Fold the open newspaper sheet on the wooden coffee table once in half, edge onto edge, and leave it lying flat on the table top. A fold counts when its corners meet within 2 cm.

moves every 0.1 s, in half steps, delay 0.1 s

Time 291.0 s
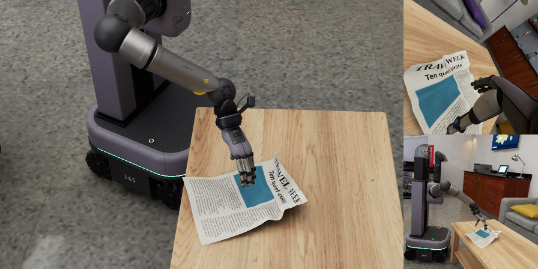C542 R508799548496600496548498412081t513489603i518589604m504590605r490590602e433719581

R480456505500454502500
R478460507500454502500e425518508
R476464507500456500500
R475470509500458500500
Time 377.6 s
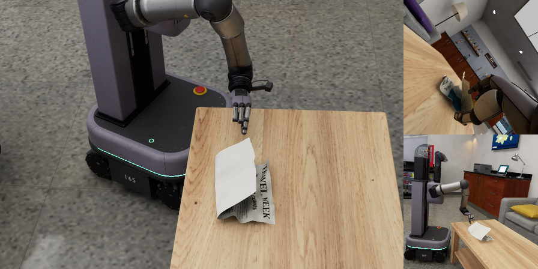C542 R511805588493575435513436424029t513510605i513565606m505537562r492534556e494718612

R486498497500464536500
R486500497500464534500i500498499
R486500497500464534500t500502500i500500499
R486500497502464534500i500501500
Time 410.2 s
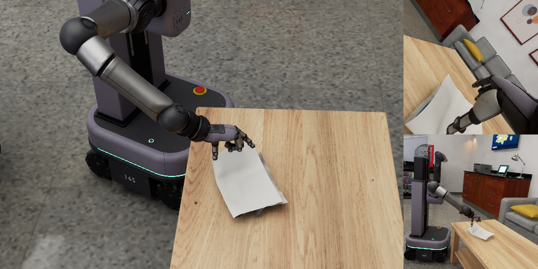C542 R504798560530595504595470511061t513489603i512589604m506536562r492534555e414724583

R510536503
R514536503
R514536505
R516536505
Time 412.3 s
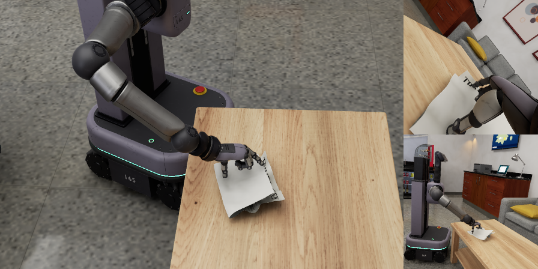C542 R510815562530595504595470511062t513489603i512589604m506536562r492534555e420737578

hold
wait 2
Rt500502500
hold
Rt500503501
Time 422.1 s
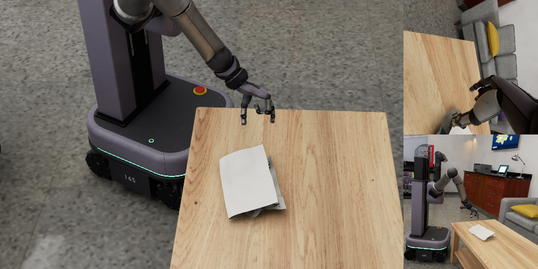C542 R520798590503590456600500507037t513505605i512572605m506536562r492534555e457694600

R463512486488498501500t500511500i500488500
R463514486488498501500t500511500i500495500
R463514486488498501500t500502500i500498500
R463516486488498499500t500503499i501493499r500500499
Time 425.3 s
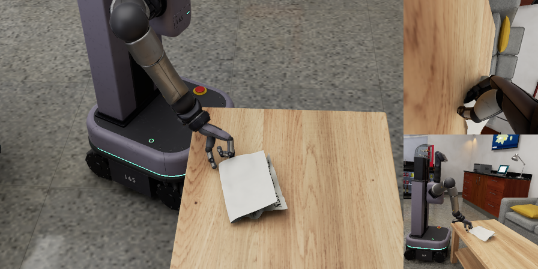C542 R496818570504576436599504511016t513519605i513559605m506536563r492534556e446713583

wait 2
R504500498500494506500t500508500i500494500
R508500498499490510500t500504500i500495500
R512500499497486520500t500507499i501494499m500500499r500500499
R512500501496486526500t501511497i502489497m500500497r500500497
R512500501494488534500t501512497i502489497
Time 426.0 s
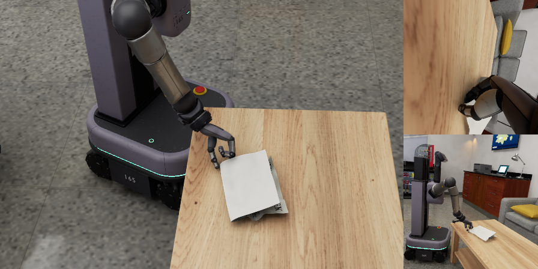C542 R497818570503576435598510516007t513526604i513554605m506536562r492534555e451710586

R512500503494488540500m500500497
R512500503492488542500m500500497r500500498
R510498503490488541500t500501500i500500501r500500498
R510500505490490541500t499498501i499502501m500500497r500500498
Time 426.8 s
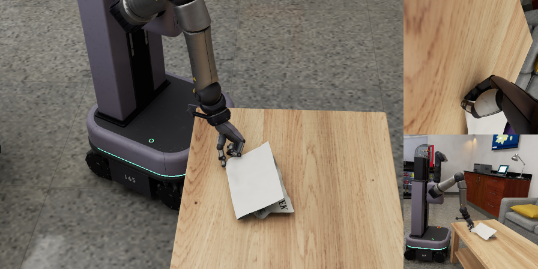C542 R500818570479566427583551523000t514532603i514546603m506537555r492535549e480703607

R502498502498500508500m500500501
Rt500501500
hold
Rt500502500i499500500
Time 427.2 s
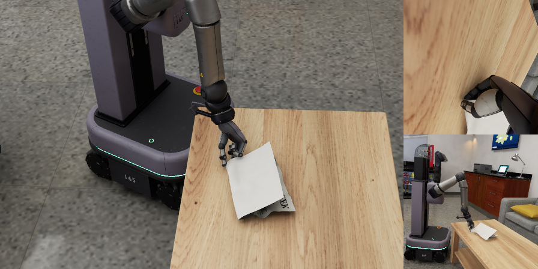C542 R500818570476563426580556523000t514532603i514546604m506537556r492535550e483703610

hold
Ri500499500
hold
hold
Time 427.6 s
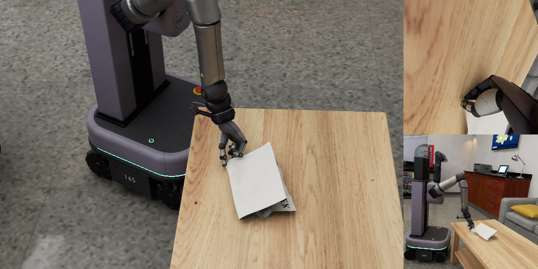C542 R500818570476563426580556523000t514533604i514546604m506537556r492535550e483703610

Rt499502500
hold
hold
Rt500502499i500498500
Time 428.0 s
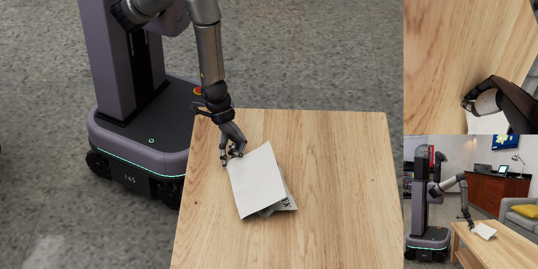C542 R500818570476563426580556523000t513533604i514546604m506537556r492535550e483703610

Ri500499500r500500501
Rm500500501
Rt500498500i500503500m500500502r500499502
R500498500t499493501i499508501m499501503r500499504
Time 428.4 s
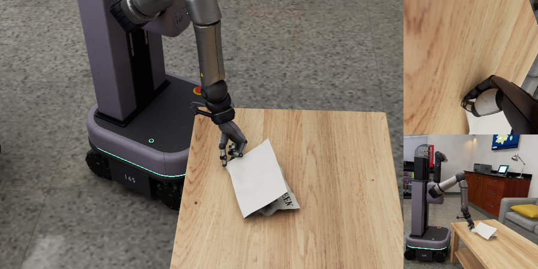C542 R500818570476563426580556523000t513533604i514545605m506537557r492535550e483703610

Rt499491501i499510501m499501503r500499504
Rt500492500i499510501m500500502r500499503
Rt500495500i499511501m500500502r500500502
Rt500498500i499511501
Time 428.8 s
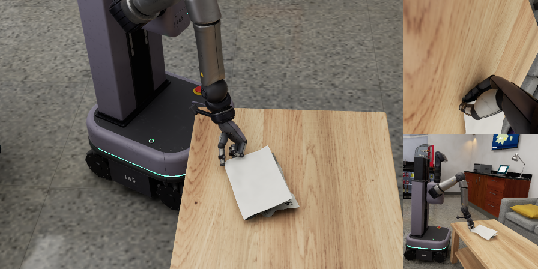C542 R500818570476563426580556522007t513524604i514550604m505538560r492534555e483703610

Ri499511502m500500501
R500500502i498511502m500499501
R502498506i498512502
R503496510i498512502
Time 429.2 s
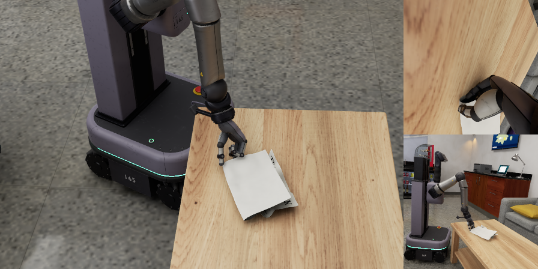C542 R500817570476563426580556522010t513523604i513552604m505537562r492534556e483703611

R505496516i499512502
R509492523
R514488535
R519482543502500498500e506482532
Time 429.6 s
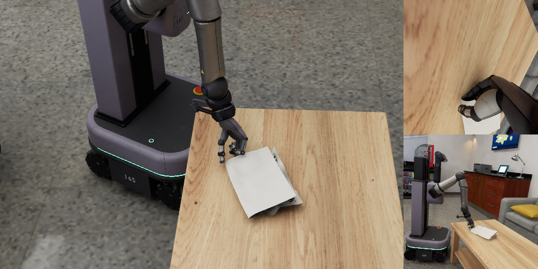C542 R501816573476563426580556522013t513523604i512559606m505537562r492534556e484702614

R525478546507506490500i500504501
R528474542513510481500i500497500m500500501
R530472538518514473500i500492499
R532470536520516469500
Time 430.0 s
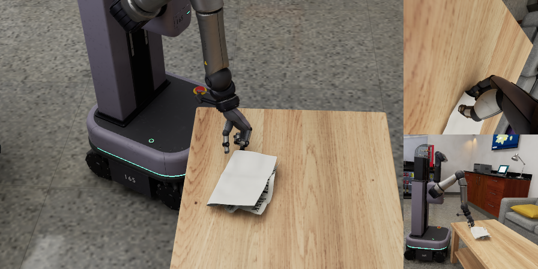C542 R505813580478568430584550522014t513523604i512562606m505537562r492534556e481698615

R536468534522516469500i501495499
R540466532522516467500
R542464529522516467500
R546462529522518467500i500499500
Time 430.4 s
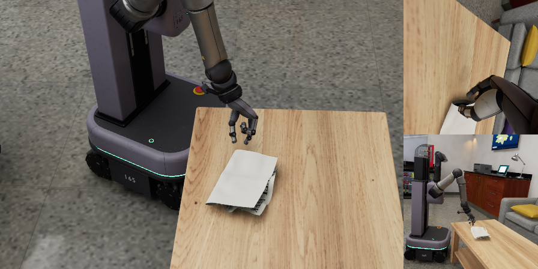C542 R511808586485579441593531519011t513523604i513556605m505537563r492534556e472694610

R550458527520518467500
R552456527520516469500
R551458525518514471500
R545462521516512475500
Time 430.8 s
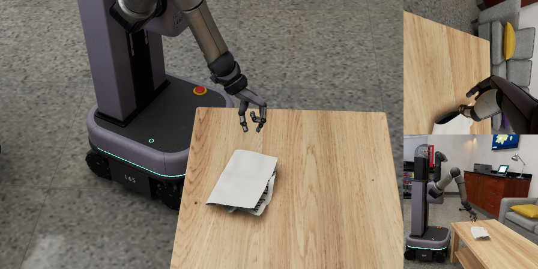C542 R519802590495587451599512512011t513523604i513556605m505537563r492534556e465693606

R535468516511510481500
R525476512509506486500e483502487
Re489502489
hold
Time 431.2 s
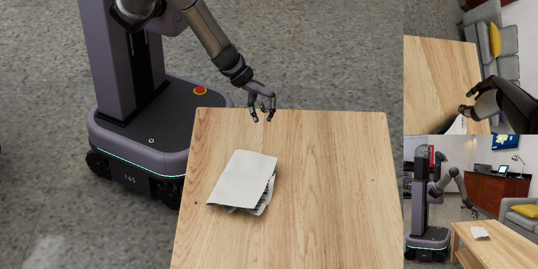C542 R525797593502590457600501507011t513523604i513556605m505537563r492534556e462693604

hold
hold
R495490484506504498500t500496500i500503500
R486480465514508497500
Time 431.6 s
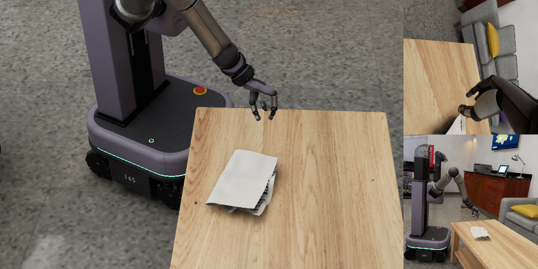C542 R525797593503591459600500507012t513522604i513556605m505537563r492534556e462693604

R476470438522512495500t500497500
R465464420528514496500
R458462405532516496500
R450464397534518494500
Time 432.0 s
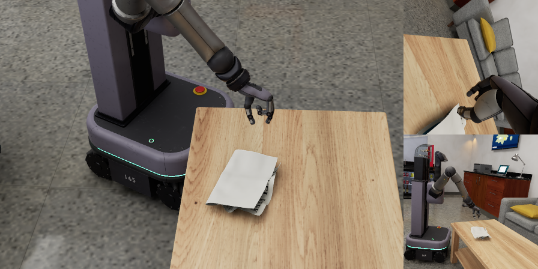C542 R521792581502596472600497499016t512519604i513559605m505537563r492534556e450693599

R446470393536518494500
R444478393534518494500
R442484392534518494500
R440490394534516496500e469530474
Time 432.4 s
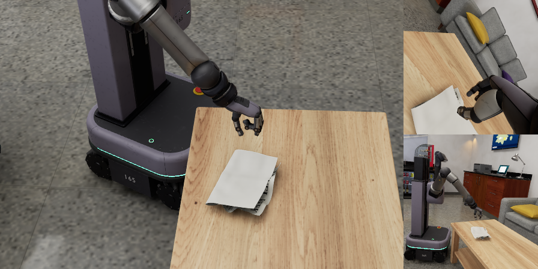C542 R512788564504600492599495488016t512519604i513559605m505537563r492534556e439696595

R438496392534516496500e480536471
R438504394534518494500e488544465
R436512396536518494500e491556457
R436522398536518494500e495568454
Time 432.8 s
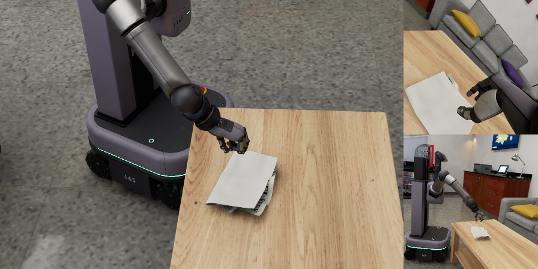C542 R502788547507599512597495477016t512519604i513559605m505537563r492534556e436703589

R436534402538520494500e501582450
R437546408540520494500
R441560418541522492500
R446572431541520492500
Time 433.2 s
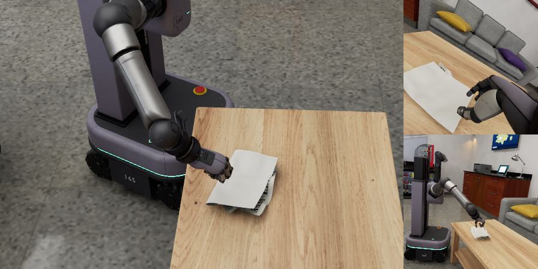C542 R492795532513594533594499466016t512519604i513559605m505537563r492534556e437717581

R453582451532518494500
R462586468522514497500
R473576484512508499500
R482562495
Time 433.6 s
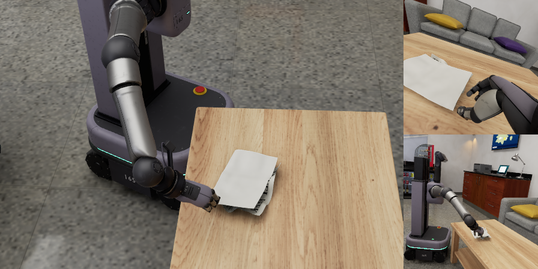C542 R486808526518587546591503459016t512519604i513559605m505537563r492534556e439735576

R492538502
hold
hold
hold
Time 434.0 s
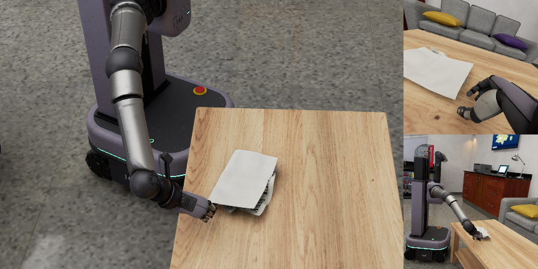C542 R485814526519587546591503458016t512519604i513559605m505537563r492534556e440740576

hold
R506500504506492496500
R512504507514486495500
R513508513521486491500
R511510519521492491500
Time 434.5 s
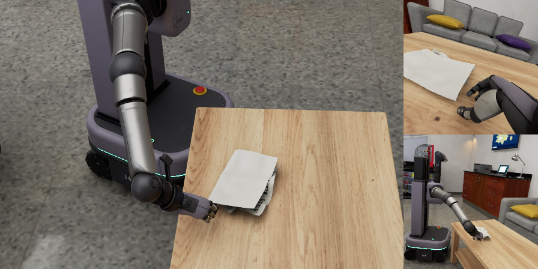C542 R486814527518583552593503463016t512519604i513559605m505537563r492534556e444747576

R507512522519496491500
R505512522514500493500
R507514520510500497500
R507514520
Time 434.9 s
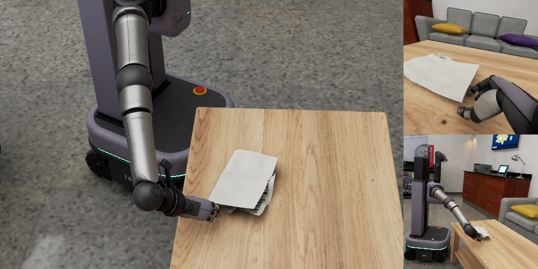C542 R487816530521577560594502465016t512519604i513559605m505537563r492534556e445753577

R507514520
R505512518
R503508512500500502500
R502506508502500504500
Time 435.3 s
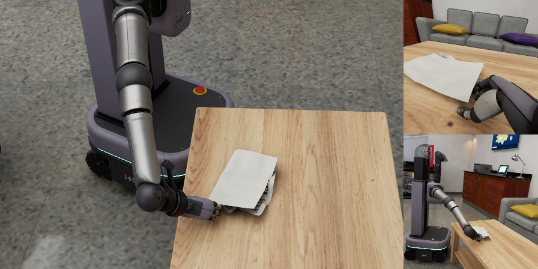C542 R489818533521577561594503465016t512519604i513558605m505537563r492534556e444751576

R502504504502500506500i499501500
hold
hold
hold
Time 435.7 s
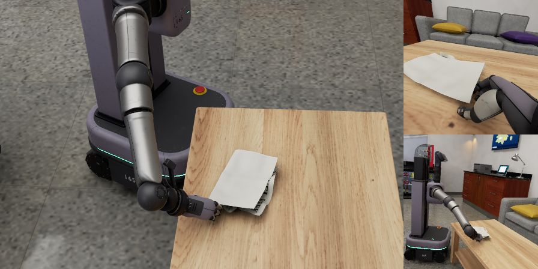C542 R489818533519577561593505465016t512519604i513558605m505537563r492534556e445751576

R502502504498498494500t500504500i499498501
R504500504495498488500t500505500i499497500
R504500506493498480500t500505500i500496500
R502500508491500477500t500504500i500495500
R498502508491500477500t499504500
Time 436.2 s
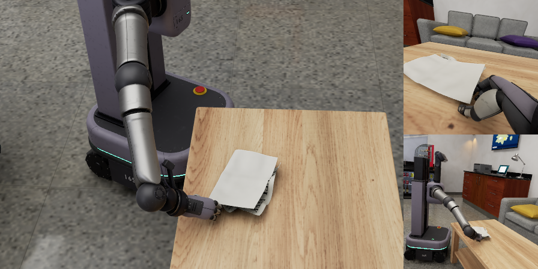C542 R489818533526576559594495466009t514524605i513554605m505537563r492534556e443751576

R496502508493500482500t499501500i500499500
R496504506498500498500t499506499i501495499m500500499r500500499
R500506504505500514500t499510497i501491497m500500497r500500497
R504506502508500527500t500510497i502489497
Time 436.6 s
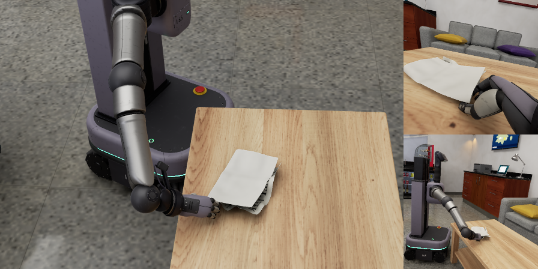C542 R489818534530576558593489466003t515528604i513550605m505537562r492534555e441750576

R506506502510500531500t499508497m500500497
R504502500510500529500m500500497r500500498
R502502502509500523500t498504499r500500498
R502502502505500514500t499502500i500499500m500500497r500500498
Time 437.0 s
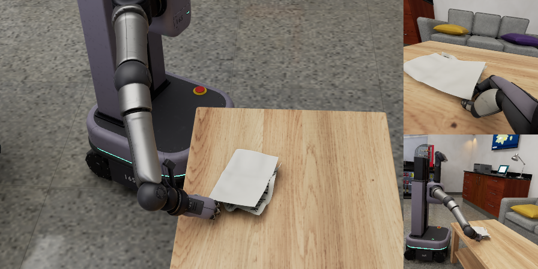C542 R489819534518576562594506466000t515534602i515543603m505537558r492534552e446750576

R500502502t499501500i499500500r500500498
Rt499500501i500501501m500500498r500500498
R498504502500500502500t499499501i500502501r500501499
Ri500503501m500500501r500501500
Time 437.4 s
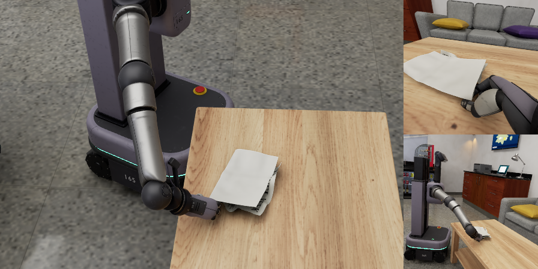C542 R489819534514576563593511466000t514533604i515543604m505537556r492535549e446751577

R500504502i499503501m500500502r500500502
Rt498498500m500500503
Rr500499502
R500502502t498497501i499505502r500500502
R498500502t499493501i499510502m500500502r500500502
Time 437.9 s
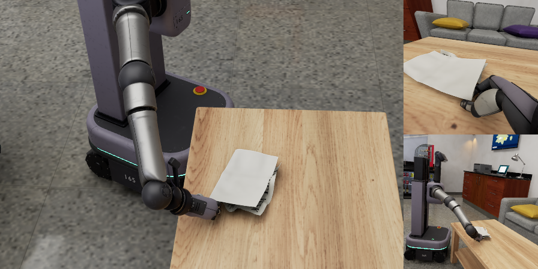C542 R489819534514576563593511466000t514532604i514543603m505537558r492534552e447751577

R496498498t498488501i498515502m500500503r500500503
R495498490t498487501i498517502m500500503
R493496484496500498500t499491500i498517501r500500502
R489496479488498495500i498515501
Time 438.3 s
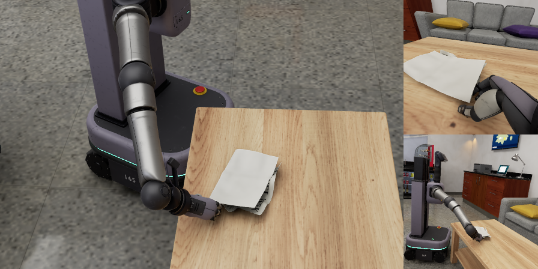C542 R488818533514576563593511466014t512519605i513555605m505537562r492534555e447753577

R481494479480496493500i498513501
R471492480475496490500
R465490488473498490500i499506500
R464488500475500488500i499502500
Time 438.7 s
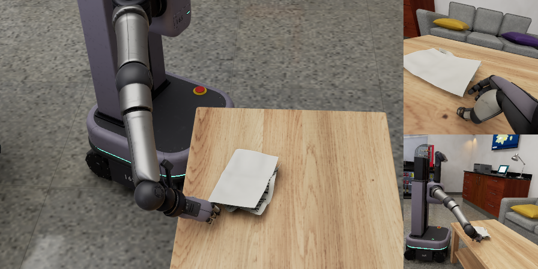C542 R485818529517583554594502467022t512518604i512567605m505537562r492534555e443749576

R463484512473504486500i500495500
R463482524469506484500i501493500e401424508
R466480534465508482500e389428519
R474480541463508482500e394440526
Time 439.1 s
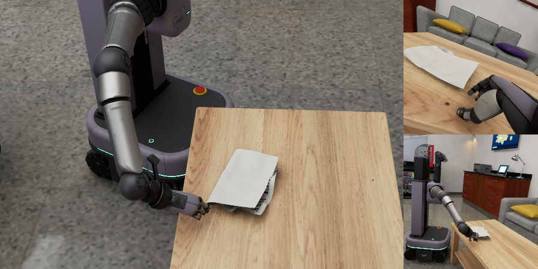C542 R478815531525589538593489465020t512518604i512562605m505537562r492534555e428736577

R483478545463508480500e404452530
R491478546463508480500e422458531
R495478546465508480500e436464530
R501480544465508480500e454468525
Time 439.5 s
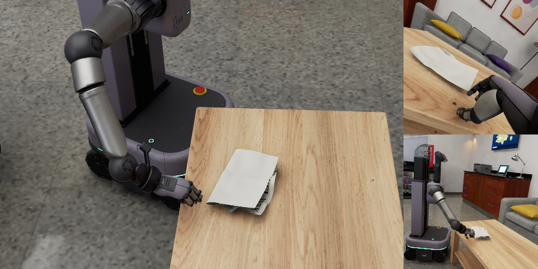C542 R477812537537591517589471465019t512518604i513561605m505537562r492534555e414728582

R505482542463508480500e473468520
R510484541463510482500e489470513
R514488535463510482500e498478508
R516492529465510484500e498490504
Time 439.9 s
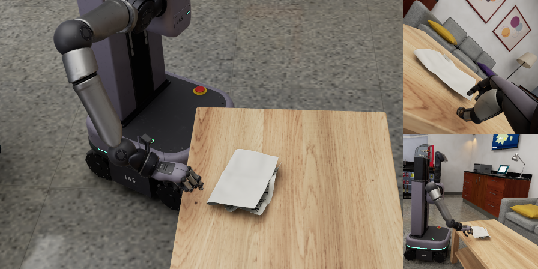C542 R478810543548588497583454468019t512518604i513561605m505537562r492534555e411723585

R517496521469508486500
R515496515477506489500
R511498511484504493500e504504496
hold
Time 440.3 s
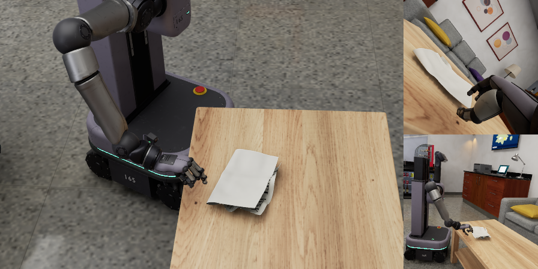C542 R481809545553583483578444472019t512518604i513561605m505537562r492534555e410724585

R504498502
R502498500498500500500
R502498500
hold
hold
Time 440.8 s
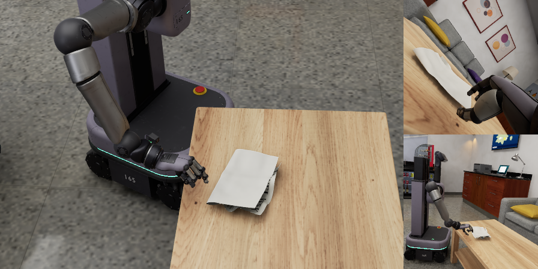C542 R481809546554582481578443473019t512518604i513561605m505537562r492534555e411723584

R507506488496502492500e498524494
R514514475493504484500e499548488
R520524473491504477500e497564486
R523526479491502477500e493576488
R525524487493502482500e492568492
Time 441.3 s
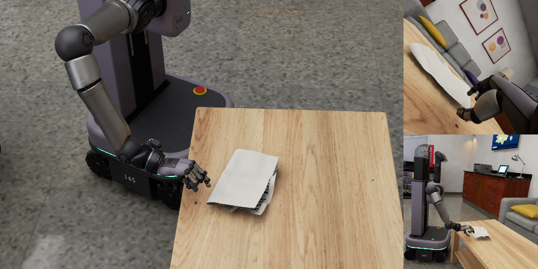C542 R484811542560577478572436474019t512518604i513561605m505537562r492534555e411732582

R525520489
R525514491
R523506491
R520502493
